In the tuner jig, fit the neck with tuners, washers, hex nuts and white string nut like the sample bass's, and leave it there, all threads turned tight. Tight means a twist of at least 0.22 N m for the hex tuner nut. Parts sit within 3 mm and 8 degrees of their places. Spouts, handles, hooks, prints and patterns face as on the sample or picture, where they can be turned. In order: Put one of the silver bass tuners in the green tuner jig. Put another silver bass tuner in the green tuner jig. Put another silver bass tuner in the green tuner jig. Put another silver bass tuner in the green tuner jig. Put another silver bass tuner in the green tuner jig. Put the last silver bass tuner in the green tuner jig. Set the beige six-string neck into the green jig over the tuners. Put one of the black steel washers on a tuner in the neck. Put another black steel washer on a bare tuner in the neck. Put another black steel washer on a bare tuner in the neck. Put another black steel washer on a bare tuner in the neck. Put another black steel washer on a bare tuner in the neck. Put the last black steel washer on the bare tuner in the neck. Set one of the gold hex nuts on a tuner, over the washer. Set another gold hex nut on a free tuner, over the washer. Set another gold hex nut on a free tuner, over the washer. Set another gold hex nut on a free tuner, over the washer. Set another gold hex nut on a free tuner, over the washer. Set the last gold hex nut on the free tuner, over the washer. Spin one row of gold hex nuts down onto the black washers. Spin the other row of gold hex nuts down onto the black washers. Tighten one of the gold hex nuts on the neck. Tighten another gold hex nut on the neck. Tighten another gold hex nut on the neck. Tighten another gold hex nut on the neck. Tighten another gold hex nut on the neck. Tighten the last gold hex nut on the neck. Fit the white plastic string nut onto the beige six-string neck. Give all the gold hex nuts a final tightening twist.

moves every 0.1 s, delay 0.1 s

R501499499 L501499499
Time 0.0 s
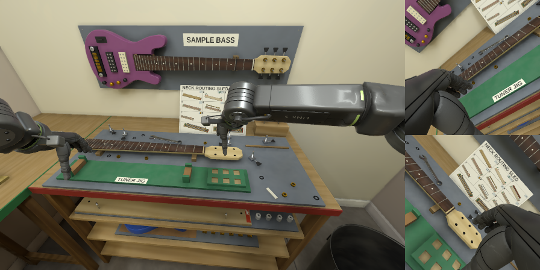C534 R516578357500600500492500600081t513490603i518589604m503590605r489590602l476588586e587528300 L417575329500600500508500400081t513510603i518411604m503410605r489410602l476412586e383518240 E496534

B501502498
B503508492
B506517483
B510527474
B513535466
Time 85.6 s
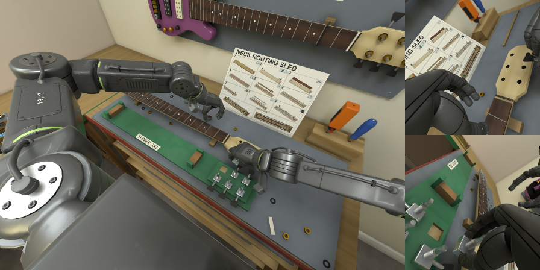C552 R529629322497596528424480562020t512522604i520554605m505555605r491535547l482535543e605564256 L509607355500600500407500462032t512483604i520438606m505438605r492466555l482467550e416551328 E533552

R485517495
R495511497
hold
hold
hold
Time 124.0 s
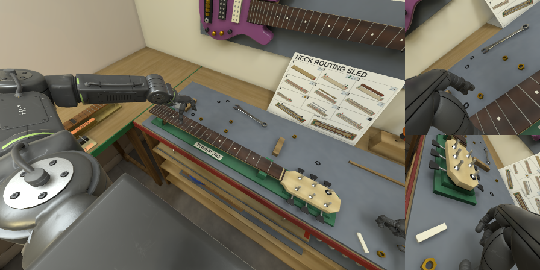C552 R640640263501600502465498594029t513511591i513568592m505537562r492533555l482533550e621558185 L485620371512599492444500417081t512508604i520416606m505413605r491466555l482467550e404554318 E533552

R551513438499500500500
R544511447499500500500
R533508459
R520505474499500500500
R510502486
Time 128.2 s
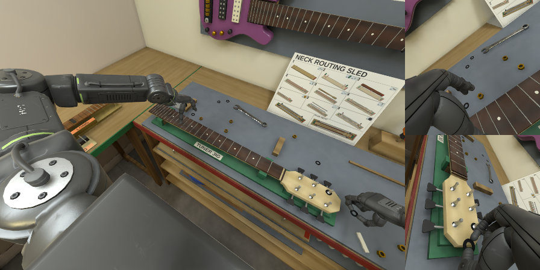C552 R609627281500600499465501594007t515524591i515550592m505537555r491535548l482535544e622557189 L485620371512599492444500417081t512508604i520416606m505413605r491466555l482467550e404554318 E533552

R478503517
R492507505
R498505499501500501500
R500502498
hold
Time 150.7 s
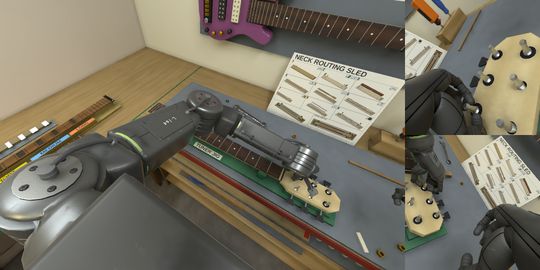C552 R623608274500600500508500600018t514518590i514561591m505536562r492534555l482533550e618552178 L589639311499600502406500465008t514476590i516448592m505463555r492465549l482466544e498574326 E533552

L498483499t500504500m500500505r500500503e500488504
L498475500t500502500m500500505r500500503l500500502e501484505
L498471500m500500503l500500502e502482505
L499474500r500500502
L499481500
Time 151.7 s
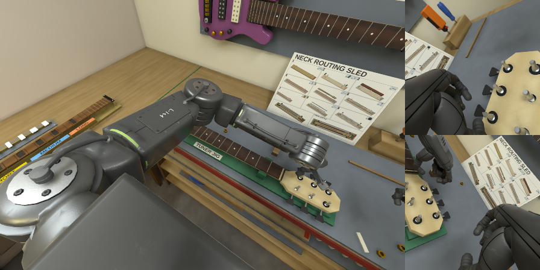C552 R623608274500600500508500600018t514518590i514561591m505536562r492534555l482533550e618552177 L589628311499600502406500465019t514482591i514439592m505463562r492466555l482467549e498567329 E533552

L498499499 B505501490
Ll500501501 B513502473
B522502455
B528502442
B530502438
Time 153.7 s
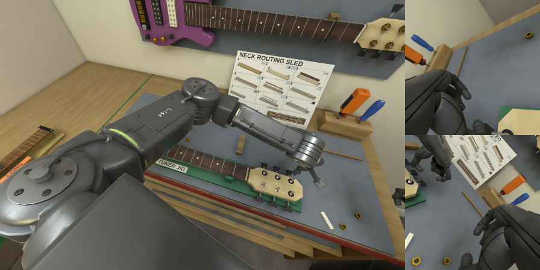C552 R623608274500600500508500600018t514518590i514561591m505536562r492534555l482533550e618552178 L586628313499600502407500462024t513486591i513435592m505463562r492466556l482468550e496567330 E533552

L446507550500483500500t500502500e450501521
L441508554499481500500e447500519
L439508555499481500500e446499516
L439509555500480500500e446500512
L439509556500480500500e446499509
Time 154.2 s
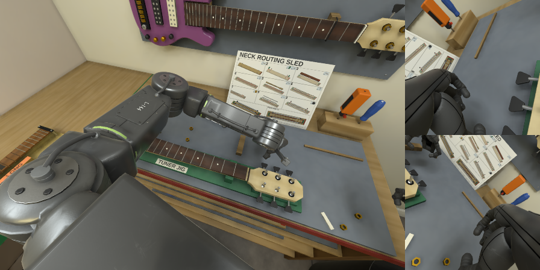C552 R623608274500600500508500600018t514518590i514561591m505536562r492534555l482533550e618552177 L565632333499600501419500441028t513489591i513433592m505463562r492466556l482468550e477568337 E533552

L439508556500480500500e448497506
L439508556500480500500
L439508557500480500500
L438508557500480500500
L438509556500480500500e460497496
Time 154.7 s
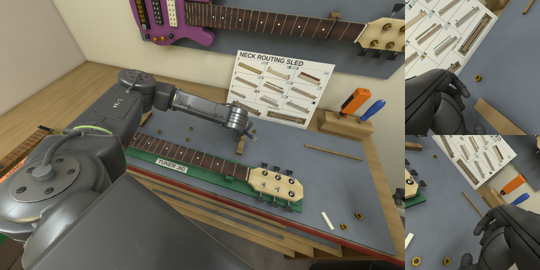C552 R623608274500600500508500600018t514518590i514561591m505536562r492534555l482533550e618552177 L540635356499600501439500421028t513489591i513433592m505463562r492466556l482468550e455567340 E533552

L438509556500481500500e464496495
L439508556500481500500e470495495
L439508556500480500500e475497495
L439508556500480500500e479499495
L439508556501480500500e482499495
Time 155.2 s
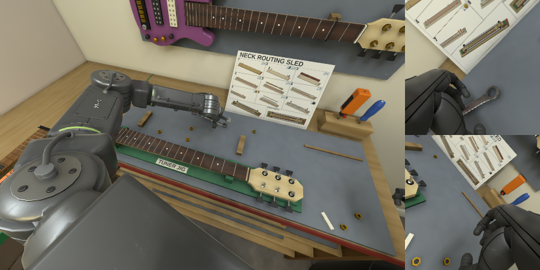C552 R623608274500600500508500600018t514518590i514561591m505536562r492534555l482533550e618552177 L515639380500600500463500407028t513489591i513433592m505463562r492466556l482468550e440566337 E533552

L439508556501480500500e489501497
L439508556501480500500e494502498
L439508555500480500500e499503499
L441508554500481500500
L445507551501482500500
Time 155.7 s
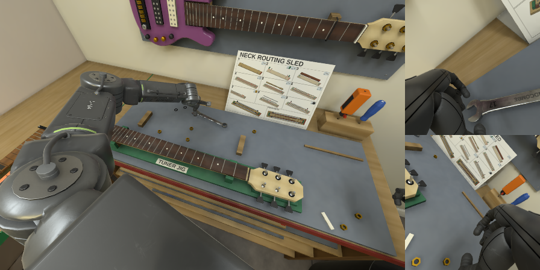C552 R623608274500600500508500600018t514518590i514561591m505536562r492534555l482533550e618552177 L491643403500600499491499400028t513489591i513433592m505463562r492466556l482468550e435566336 E533552

L456505541501486500500
L468503529501490500500
L483501516501494500500
hold
hold
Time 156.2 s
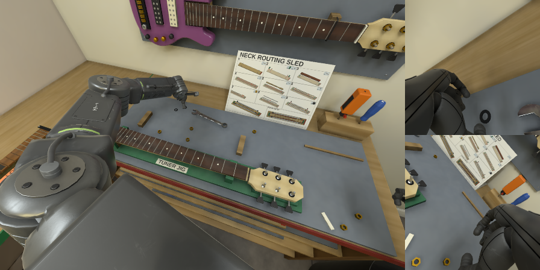C552 R623608274500600500508500600018t514518590i514561591m505536562r492534555l482533550e618552177 L476645417501600499508499400028t513489591i513433592m505463562r492466556l482468550e438569336 E533552

hold
hold
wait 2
L501500498
L501500497
hold
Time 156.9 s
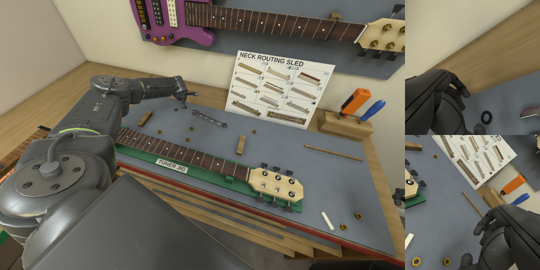C552 R623608274500600500508500600018t514518590i514561591m505536562r492534555l482533550e618552177 L476645417500600500508500400028t513489591i513433592m505463562r492466556l482468550e439569336 E533552

hold
hold
L499505499t500497500i500503500
L499512498t501494500i501505500
L499516498i501505500
L499515498i501505500
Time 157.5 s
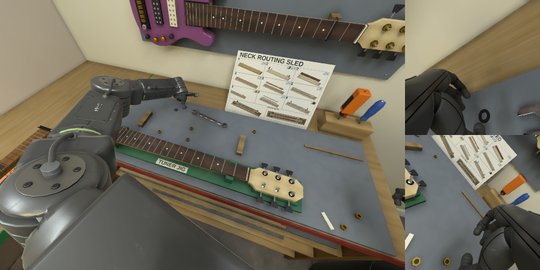C552 R623608274500600500508500600018t514518590i514561591m505536562r492534555l482533550e618552177 L476647416500600500508500400024t513486591i513436592m505463562r492466556l482468550e439570336 E533552

L499512499i500505500
L499508499i500505500
Lt500498500i500505500
Lt501496500i501506500
Lt501496500
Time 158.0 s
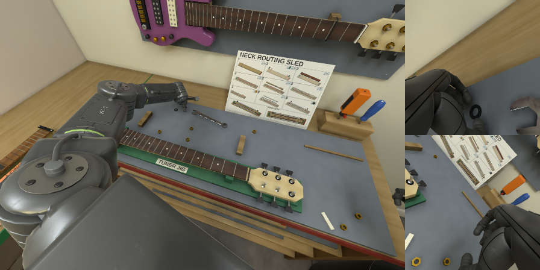C552 R623608274500600500508500600018t514518590i514561591m505536562r492534555l482533550e618552177 L476651416500600500508500400016t514482591i514443592m505463562r492466556l482468550e441573336 E533552

Lt501496500i501505500
Lt500496500i500505500m500500501
Li500505500
Lt500496499i501505500
Lt500499499i501502499r500500499
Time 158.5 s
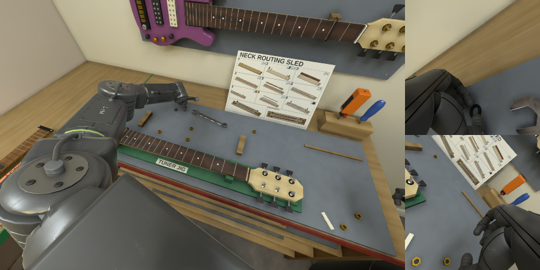C552 R623608274500600500508500600018t514518590i514561591m505536562r492534555l482533550e618552177 L476651416500600500508500400008t515477591i515449592m505464562r492466556l482468550e441573336 E533552

Lt500497497i501504497m500500497r500500497l501500498
hold
L500497499t500495498i500506498
L499491499m500500497r500500498l501500498
L504483491500502500500
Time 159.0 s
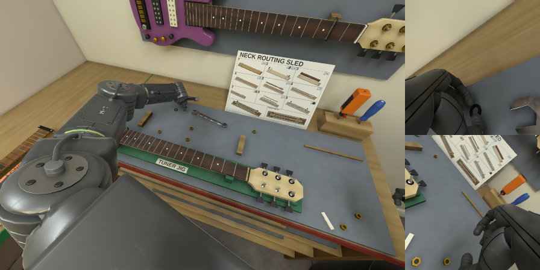C552 R623608274500600500508500600018t514518590i514561591m505536562r492534555l482533550e618552177 L476651416500600500508500400007t515476591i515449592m505464560r492466553l482468548e441573336 E533552

L514477477500507500500e479482499
L526476461500512500500m500500497r500500498l500500498e474480497
L535480446500516500500e475482496
L541484437500518500500
L544486433499519500500m500499499r499499498l500499499
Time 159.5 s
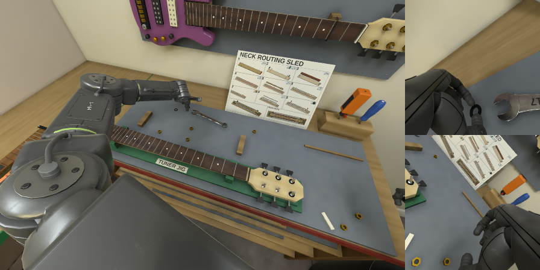C552 R623608274500600500508500600018t514518590i514561591m505536562r492534555l482533550e618552177 L482644407500600501498501400007t514476591i515450593m505463555r492466550l483468546e433566335 E533552

L545487432499520500500
L546486432499520500500
L545487432499520499500
L545487432499520499500r500499499l500499499e506498503
L545487432499521499500
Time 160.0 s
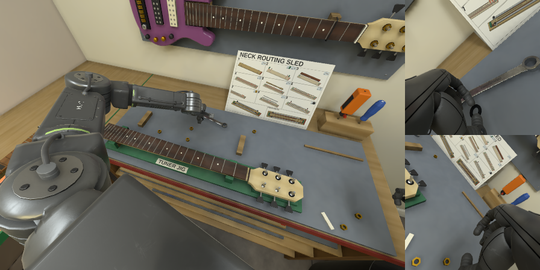C552 R623608274500600500508500600018t514518590i514561591m505536562r492534555l482533550e618552177 L501639380500600501471501404008t514476591i515450593m505462554r491465549l482467545e428565333 E533552

L545487432499521500500
L545487432499521500500
L545487432499520500500
L545487432499520500500e533505509
L545487432500520500500e538504510
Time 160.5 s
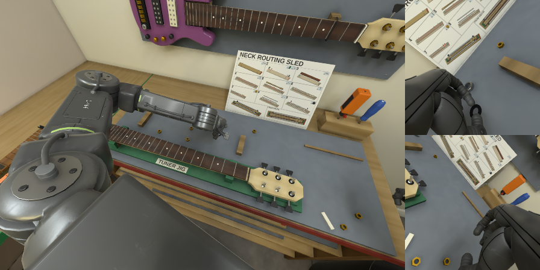C552 R623608274500600500508500600018t514518590i514561591m505536562r492534555l482533550e618552177 L519633353500600500445500416008t514476591i515450593m505462554r491464548l482466544e434565336 E533552

L545487432500520500500e545504509
L544488432500520500500e547504508
L544487433499520499500e552504505
L544487433499520499500e555505502
L542489435499519499500e557506498
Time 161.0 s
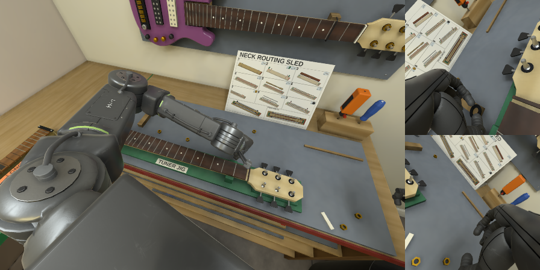C552 R623608274500600500508500600018t514518590i514561591m505536562r492534555l482533550e618552177 L538629326500600501424500435008t514476591i515450593m505462554r491464548l482466544e452567339 E533552

L540492439500518500500i501507496e557505495
L531498451500515500500
L519504470
L507507486t500497498i501505497r500500501
L500506496m500500501l500500501
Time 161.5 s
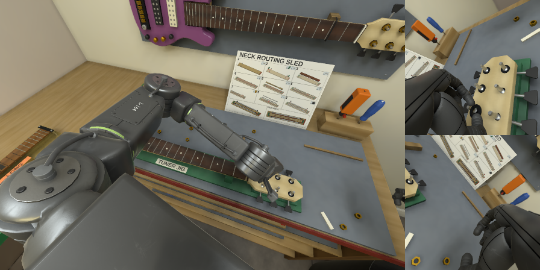C552 R623608274500600500508500600018t514518590i514561591m505536562r492534555l482533550e618552178 L553626304500600501411500454008t514476591i515450593m505462554r491464548l482466544e472570338 E533552

Lm500501502r500501502l500500502
Lt500498499
hold
hold
hold
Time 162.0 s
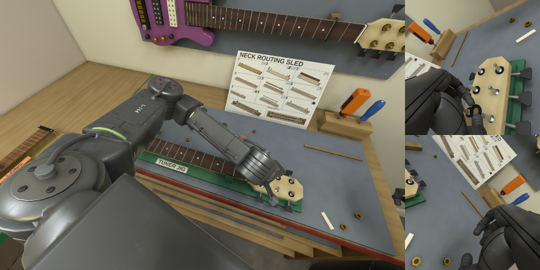C552 R623608274500600500508500600018t514518590i514561591m505536562r492534555l482533550e618552177 L554628303500600500411500455007t514477592i515450592m505463556r492465550l482466546e473571337 E533552

hold
L497499501
hold
hold
hold
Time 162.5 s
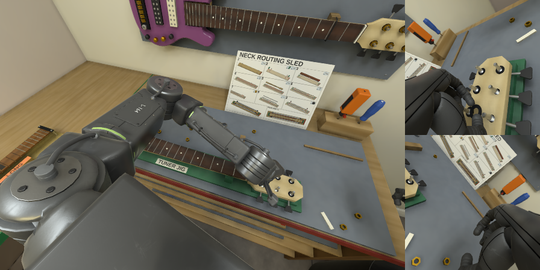C552 R623608274500600500508500600018t514518590i514561591m505536562r492534555l482533550e618552177 L554628303500600500411500455007t514477592i515450592m505463556r492465550l482466546e473571338 E533552

hold
L500506501500500502500
L501512502501500504500
L501515502501500504500
L500514501
L499512500
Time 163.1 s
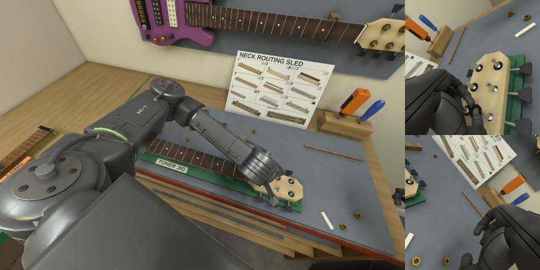C552 R623608274500600500508500600018t514518590i514561591m505536562r492534555l482533550e618552177 L554631304496600501411497455007t514477592i515450592m505463556r492465550l482466546e474572337 E533552

L498512500
L498512500
L499512499
L499512499e503504498
L499511500
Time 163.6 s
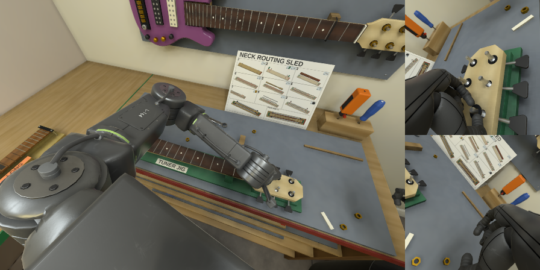C552 R623608274500600500508500600018t514518590i514561591m505536562r492534555l482533550e618552177 L554637304496600501411497455007t514477592i515450592m505463556r492465550l482466546e474575336 E533552

hold
L499503500500500500500
Lt501497498i501504499m500500501r500500501
hold
hold
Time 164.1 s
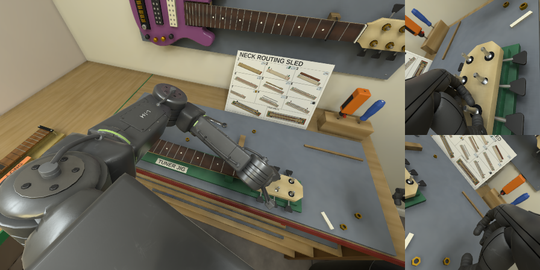C552 R623608274500600500508500600018t514518590i514561591m505536562r492534555l482533550e618552178 L554639304496600501411497455007t515477592i515450592m505464557r492465551l482466546e475576336 E533552

L498500500t500498499i500502499
Lt499500500i500500499m500500499r500500499
L498501500t500501500i500499500
L499499500t500502500i500498500
L499494499t499503500i499497500
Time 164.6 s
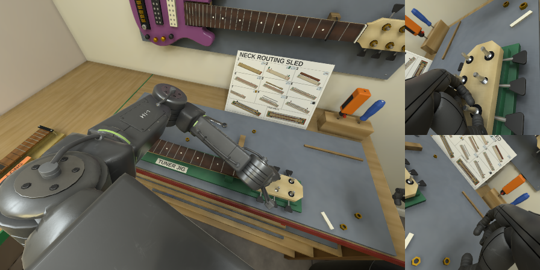C552 R623608274500600500508500600018t514518590i514561591m505536562r492534555l482533550e618552178 L554639304496600501411497455008t515477592i515450592m505464556r492465550l482466546e475576336 E533552

L497487501t499504500i499496500
L489480511500498500500t499508500i499490500m500500503r500500502l500500501
L478478524500496500500t498511500i498486500m500500504r500500503l501501502
L465485540500493500500t499508499i499488499m500500505l501501502e454483511
L454494553500491499500t499503499l501501502e441484508
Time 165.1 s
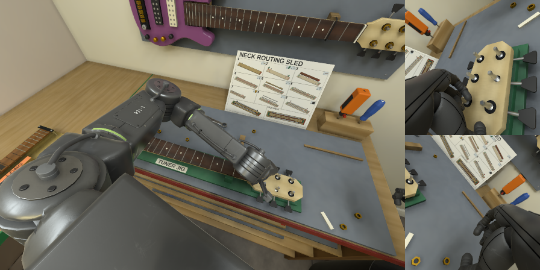C552 R623608274499600500508500600018t514518590i514561591m505536562r492534555l482533550e618552178 L550633308496600501412497453025t513488592i513436592m505464559r492466552l482466547e471573338 E533552

L448501560500489499500t500500499r500500502l500501502e434485504
L446504563500489499500m500500501e433486499
L445505563500489499500l500500501e436486494
L446505563500489500500r500501501e440488490
L446505563500488500500e446487488
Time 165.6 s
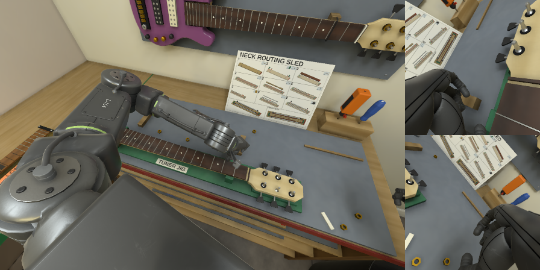C552 R623608274500600500508500600018t514518590i514561591m505536562r492534555l482533550e618552177 L530634332497600500420498440029t513489591i513432591m505464562r492466555l482467550e445566339 E533552

L446505563500488500500e452488486
L445506563500488499500e459487486
L445505563501489499500
L445505563501489499500
L446505563501489499500
